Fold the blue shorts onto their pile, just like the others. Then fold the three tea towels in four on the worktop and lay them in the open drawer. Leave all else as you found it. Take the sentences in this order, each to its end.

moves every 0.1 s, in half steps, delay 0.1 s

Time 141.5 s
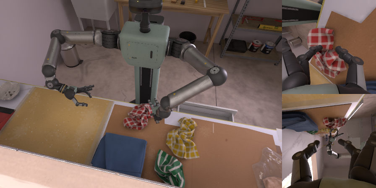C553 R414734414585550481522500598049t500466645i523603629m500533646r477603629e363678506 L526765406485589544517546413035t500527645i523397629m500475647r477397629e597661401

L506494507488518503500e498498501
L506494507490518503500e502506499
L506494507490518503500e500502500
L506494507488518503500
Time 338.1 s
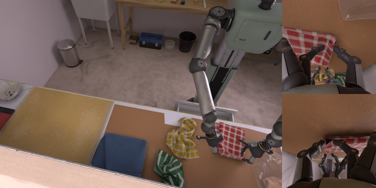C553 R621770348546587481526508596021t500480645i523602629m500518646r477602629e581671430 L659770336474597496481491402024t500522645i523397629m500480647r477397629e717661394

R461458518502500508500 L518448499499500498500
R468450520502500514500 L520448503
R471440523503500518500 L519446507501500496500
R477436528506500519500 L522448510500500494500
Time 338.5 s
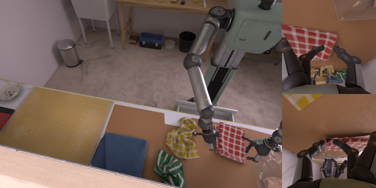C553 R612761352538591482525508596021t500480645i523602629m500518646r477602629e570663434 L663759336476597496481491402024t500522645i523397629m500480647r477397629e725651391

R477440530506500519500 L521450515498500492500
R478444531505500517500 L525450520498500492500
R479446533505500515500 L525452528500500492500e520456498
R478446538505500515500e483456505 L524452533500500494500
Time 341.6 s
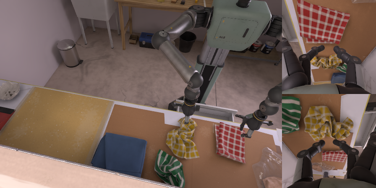C553 R564731379507599490521509597021t500480645i523602629m500518646r477602629e519641448 L642734360490599493480491402024t500522645i523397629m500480647r477397629e705629401

B502443501
B502448501
B501454501
B501465501
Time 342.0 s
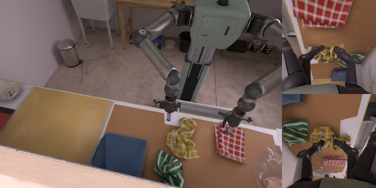C553 R540731383507599489521509597021t500480645i523602629m500518646r477602629e496641452 L618734365490599493481491402024t500522645i523397629m500480647r477397629e683629405

B501475500
B501486500
hold
hold
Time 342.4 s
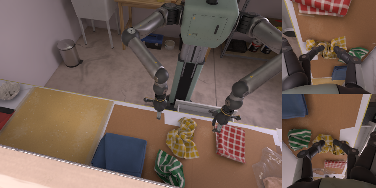C553 R531731385507599489521509597021t500480645i523602629m500518646r477602629e489641453 L609734367490599493481491402024t500522645i523397629m500480647r477397629e676629407

hold
hold
hold
R505506509499500498500 L494502514
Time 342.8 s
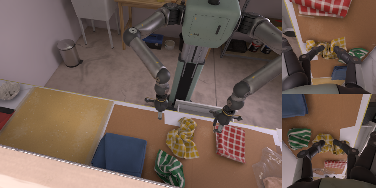C553 R533731385506599490521509597021t500480645i523602629m500518646r477602629e489641453 L611734366489599493481491402024t500522645i523397629m500480647r477397629e676629407

R517512516499500496500 L491508526501500502500
R530518525499500496500 L491516540501500504500
R536524531498502494500 L489520549501500504500
R539528534498502494500 L487520554501500504500
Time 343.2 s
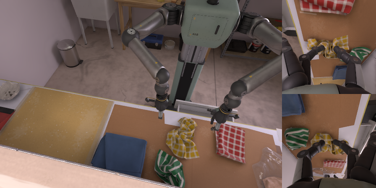C553 R535734388509599489521509597021t500480645i523602629m500518646r477602629e488643454 L608736371489599493481491402024t500522645i523397629m500480647r477397629e677630407

R539528534498500494500 L483520555500500506500
R539528532498500492500 L482520553500502506500
R539528532500500492500 L483522555501502504500
R539528532500500494500 L483522555501500504500
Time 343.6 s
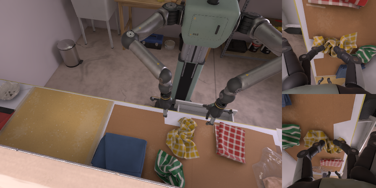C553 R544741394513598488522509597021t500480645i523602629m500518646r477602629e487648455 L605741383485599494481491402024t500522645i523397629m500480647r477397629e679634407

R537528533498500494500 L484520553501500504500
R531522526498500494500 L490516543501500504500e498512499
R520514519 L492510529e498506499
R512506511499502498500 L496506516501502502500e496504499
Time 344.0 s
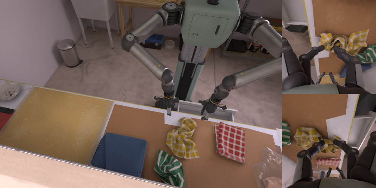C553 R552747401518598487523509597021t500480645i523602629m500518646r477602629e486653456 L601745393482598494481491402024t500522645i523397629m500480647r477397629e679637406

hold
hold
hold
hold
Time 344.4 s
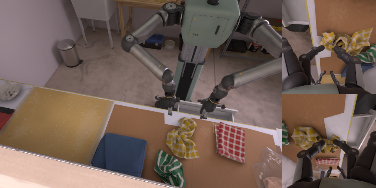C553 R553748402518597487523509597021t500480645i523602629m500518646r477602629e486654457 L601746395481598495480491402024t500522645i523397629m500480647r477397629e678638406

hold
L500498500
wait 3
L501500504498502499500
L502500506498504499500
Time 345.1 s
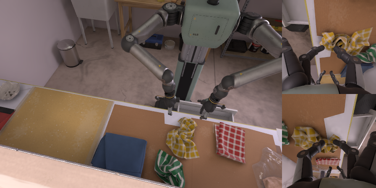C553 R553748402518597487523509597021t500480645i523602629m500518646r477602629e486654457 L600746395481598495480491402024t500522645i523397629m500480647r477397629e678638406

L502500506496506499500
L502500508493510498500
L501502510493512496500
L500502508491512496500
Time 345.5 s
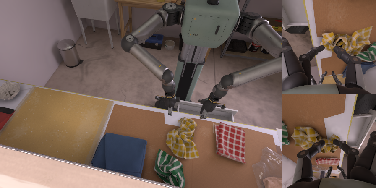C553 R553748402518597487523509597021t500480645i523602629m500518646r477602629e486654457 L601747396483598492474487404024t500522645i523397629m500480647r477397629e677637406

L501504510489516497500
L501506512489518497500
L501506512486520496500
L501506512486520494500
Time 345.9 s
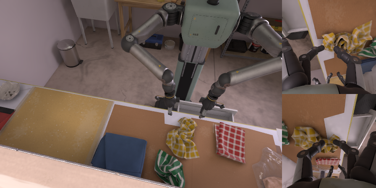C553 R553748402518597487523509597021t500480645i523602629m500518646r477602629e486654457 L601748397484598487464482409024t500522645i523397629m500480647r477397629e675637406

L502506514486522494500
L502506514484522494500
L500506515484522496500
L500508513484522496500
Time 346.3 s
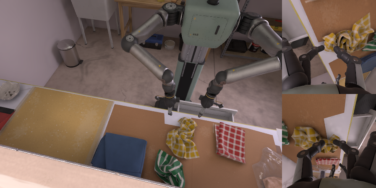C553 R553748402518597487523509597021t500480645i523602629m500518646r477602629e486654457 L601750400485596478448474419024t500522645i523397629m500480647r477397629e672637405

L501508512484524494500
L501508512484524494500
L501508512486522494500e489512499
L501508510486522494500e498524499
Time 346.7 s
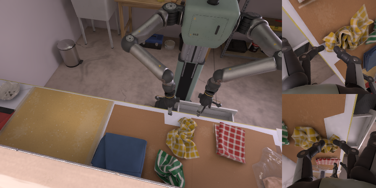C553 R553748402518597487523509597021t500480645i523602629m500518646r477602629e486654457 L601752402484594469432466435024t500522645i523397629m500480647r477397629e668638405

L500508508484522494500e495522497
L503508510484522494500e491514496
L500506508485522492500e490518501
L498510509486520487500e484532501
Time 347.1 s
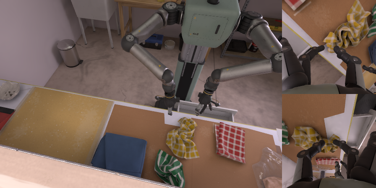C553 R553748402518597487523509597021t500480645i523602629m500518646r477602629e486654457 L601754403482590461421463451024t500522645i523397629m500480647r477397629e666643405

L498508507487518485500e473524500
L498508509487518485500e460510499
L500508508487520485500
L498510509487520483500
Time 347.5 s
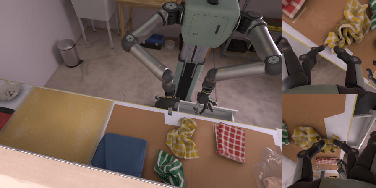C553 R553748402518597487523509597021t500480645i523602629m500518646r477602629e486654457 L600756404485588455412468465024t500522645i523397629m500480647r477397629e661646405

L500508506485518484500
L500510508487518485500e470524505
L500510506487520485500e481534508
L500510506487520485500e473528508
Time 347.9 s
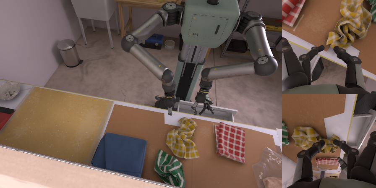C553 R553748402519597487523509597021t500480645i523602629m500518646r477602629e486654457 L600758406489585448405476482024t500522645i523397629m500480647r477397629e652649405

L500510508487520485500e464518511
L500508508487518483500e459516510
L498510507485518484500e455518511
L498512507485518486500e446508514
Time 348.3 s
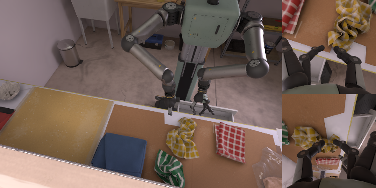C553 R553748402518597487523509597021t500480645i523602629m500518646r477602629e486654457 L599761407491580441401489500024t500522645i523397629m500480647r477397629e642655408

L500510506487518485500e451504512
L501508504487518485500e462510513
L502510506488518487500
L502510506490516486500
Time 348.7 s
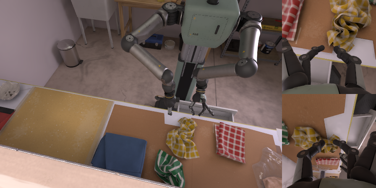C553 R553748402519597487523509597021t500480645i523602629m500518646r477602629e486654457 L599763407491576435401499513024t500522645i523397629m500480647r477397629e634656410

L501508504490512488500
L499506504491512490500
L499504504493510492500
L501504502494508493500
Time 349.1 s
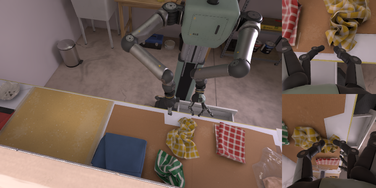C553 R553748402519597487523509597021t500480645i523602629m500518646r477602629e486654457 L598765408490571431404510525024t500522645i523397629m500480647r477397629e627660414

L502502501494506495500
L503502503497504497500
hold
hold
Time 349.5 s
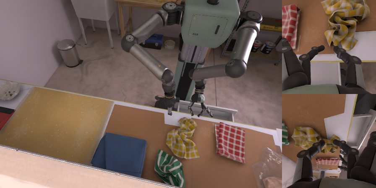C553 R553748402519597487523509597021t500480645i523602629m500518646r477602629e486654457 L598766408490570429405514528024t500522645i523397629m500480647r477397629e626661415

hold
hold
hold
L503498503
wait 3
L502502499t500499500m500501500
L500504494t500495499i500501501m500507498r500502502
L500506487t500499500i500500499m500501500r500500501
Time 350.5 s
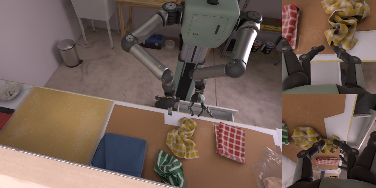C553 R553748402519597487523509597021t500480645i523602629m500518646r477602629e486654457 L598766407490570429405515528024t500522645i523397629m500480647r477397629e626661415

L498508486t500497499i500501500m500504499
L497510484500502500500t500500501i500499499m500498501
L497512484e521502492
L498512486i500497498r500499499e528508490
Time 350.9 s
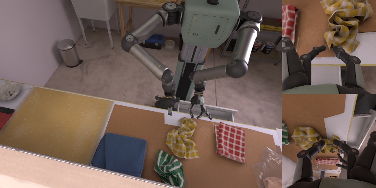C553 R553748402519597487523509597021t500480645i523602629m500518646r477602629e486654457 L597768404490570429405515528018t500519645i523401632m500484646r477398630e627661414

L500514487i500496497e523508493
L500514485t500500499i500498498e517504495
L500512487r500498498e518506497
L501510489i500499499e518506497
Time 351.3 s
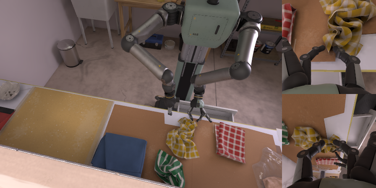C553 R553748402519597487523509597021t500480645i523602629m500518646r477602629e486654457 L597772400489570429405515529020t500520645i523398630m500482647r477399631e632663413

L502508493e513502496
Le508500498
hold
hold
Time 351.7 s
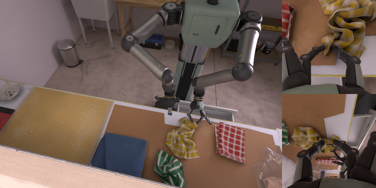C553 R553748402519597487523509597021t500480645i523602629m500518646r477602629e486654457 L596774398489570429405515529020t500519644i523399630m500482647r477399631e635664412

hold
Lt500499500i500499499m500502500r500498498
Lt500496500m500505500
hold
Lt500496501m500505500
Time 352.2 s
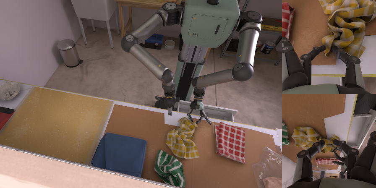C553 R553748402519597487523509597021t500480645i523602629m500518646r477602629e486654457 L596774398489570429405515529016t500518644i523399631m500485647r477400631e635664412

Lt500496501m500505500
Lt500496500m500505500
Lt500495500m500505500
Lt500494500m500505500
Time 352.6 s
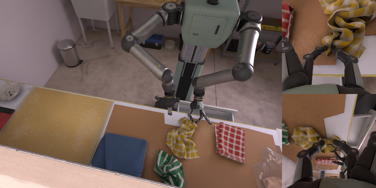C553 R553748402519597487523509597021t500480645i523602629m500518646r477602629e486654457 L596774398489570429405515529006t500513645i523399631m500490647r477400631e635664412

Lm500505500
Lt500495500m500506500
Lt500494499m500507499
Lt500493499m500507499
Lt500492497m500511495r500498498
Lt500483491i500501501m500525486r500501500
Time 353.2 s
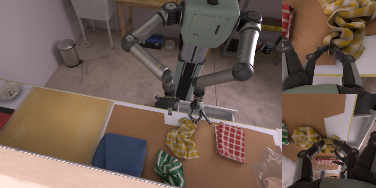C553 R553748402519597487523509597021t500480645i523602629m500518646r477602629e486654457 L596774398489570429405515529000t500510647i523399631m500493649r477400631e635664412

Lt500475486i500504503m500537476r500504503
Lt500473484i500507505m500539473r500506504
Li500507505r500505504
Li500507505r500503502
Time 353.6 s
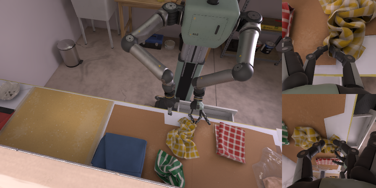C553 R553748402519597487523509597021t500480645i523602629m500518646r477602629e486654457 L596774398489570429405515529000t500507645i523405635m500493649r477408638e635664412

Li500507504
Lt500477486i500507504r500501500
Li500507504r500503502
Li500507504r500505503
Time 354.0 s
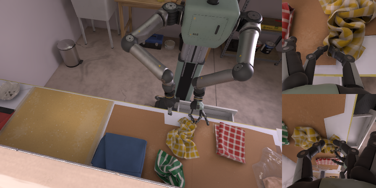C553 R553748402519597487523509597021t500480645i523602629m500518646r477602629e486654457 L596774398489570429405514529000t500506645i523413640m500494648r477411640e635664412

Li500507504r500505503
Li500506503r500502501
Lr500502501
Lr500502501
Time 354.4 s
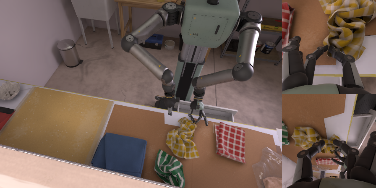C553 R553748402519597487523509597021t500480645i523602629m500518646r477602629e486654457 L596774398489570429405515529000t500506645i523421645m500494648r477415642e635664412

hold
Lr500502501
Lr500502501
Li500501500
hold
Lr500501500
L501496502501498502500e510500497
L501492502502498501500r500502500e519500494
L502490501505496503500r500503501e524496491
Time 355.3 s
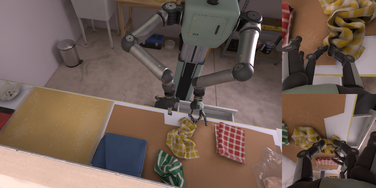C553 R553748402519597487523509597021t500480645i523602629m500518646r477602629e486654457 L596774398489570429405514528000t500506645i523423645m500494648r477419644e636664412

L502488501506496505500e524492491
L504486501507494504500e532492489
L502484501508494506500e536490487
L502484501510494507500e536486489
